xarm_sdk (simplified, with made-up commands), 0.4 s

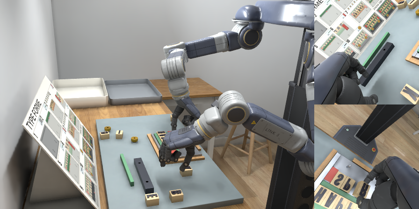R 429 0 83, 32 -1 -95, -95 2 -32, 16, tips 15 25 124, 15 68 125, 7 45 63, -10 42 56, -22 41 51. L 525 211 87, 12 -6 -99, -90 42 -14, 24, tips 15 -20 124, 15 -74 126, 7 -44 74, -10 -40 66, -22 -39 59. Base. Camera 756 858 518, -25 -90 -35, -97 26 3
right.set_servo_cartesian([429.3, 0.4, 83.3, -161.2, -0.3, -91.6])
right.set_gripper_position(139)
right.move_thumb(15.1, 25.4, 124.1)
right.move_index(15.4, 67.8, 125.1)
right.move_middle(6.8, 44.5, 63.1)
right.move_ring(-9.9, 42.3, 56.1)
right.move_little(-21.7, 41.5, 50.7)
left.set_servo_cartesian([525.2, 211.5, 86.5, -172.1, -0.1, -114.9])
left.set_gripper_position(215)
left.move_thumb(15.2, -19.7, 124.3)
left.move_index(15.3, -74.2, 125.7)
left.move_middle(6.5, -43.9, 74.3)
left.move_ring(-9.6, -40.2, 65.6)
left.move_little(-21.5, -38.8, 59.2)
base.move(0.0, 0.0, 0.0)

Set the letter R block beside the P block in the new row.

right.set_servo_cartesian([427.0, 0.9, 81.8, -161.3, -0.3, -90.8])
right.set_gripper_position(4)
right.move_thumb(16.2, 37.1, 121.7)
right.move_index(16.7, 56.1, 122.5)
right.move_middle(6.9, 44.5, 63.0)
right.move_ring(-10.4, 41.8, 56.7)
right.move_little(-21.3, 41.5, 50.7)
left.set_servo_cartesian([525.3, 211.1, 86.3, -172.1, -0.2, -114.9])
left.set_gripper_position(214)
left.move_thumb(15.4, -19.6, 124.3)
left.move_index(15.3, -74.1, 125.7)
left.move_middle(6.5, -44.0, 73.7)
left.move_ring(-9.7, -40.1, 65.5)
left.move_little(-21.3, -38.8, 59.2)
base.move(0.0, 0.1, 0.0)
